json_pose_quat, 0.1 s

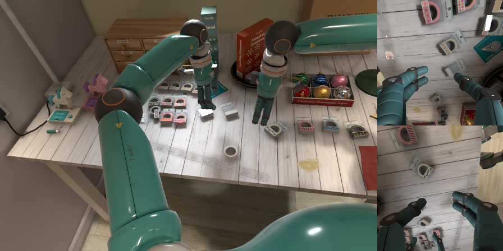R 506 -52 134, 0 11 -99, -89 45 5, 51, tips 0 -36 145, 12 32 147, -12 32 147. L 626 66 111, -4 -14 -99, 89 -46 2, 50, tips 0 36 145, 12 -31 146, -12 -31 146. Camera 29 161 697, 65 0 -76, -16 -98 -13
{"right": {"position": [0.506, -0.052, 0.134], "rotation": [0.029, -0.523, 0.851, 0.048], "gripper": 0.051, "thumb": [0.000, -0.036, 0.145], "index": [0.012, 0.032, 0.147], "middle": [-0.012, 0.032, 0.147]}, "left": {"position": [0.626, 0.066, 0.111], "rotation": [0.047, 0.853, 0.516, -0.055], "gripper": 0.050, "thumb": [0.000, 0.036, 0.145], "index": [0.012, -0.031, 0.146], "middle": [-0.012, -0.031, 0.146]}}

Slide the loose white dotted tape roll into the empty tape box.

{"right": {"position": [0.498, -0.026, 0.118], "rotation": [0.032, -0.588, 0.806, 0.055], "gripper": 0.050, "thumb": [0.000, -0.035, 0.145], "index": [0.012, 0.034, 0.146], "middle": [-0.012, 0.034, 0.146]}, "left": {"position": [0.635, 0.049, 0.095], "rotation": [0.055, 0.814, 0.575, -0.058], "gripper": 0.053, "thumb": [0.000, 0.037, 0.146], "index": [0.012, -0.035, 0.147], "middle": [-0.012, -0.035, 0.147]}}
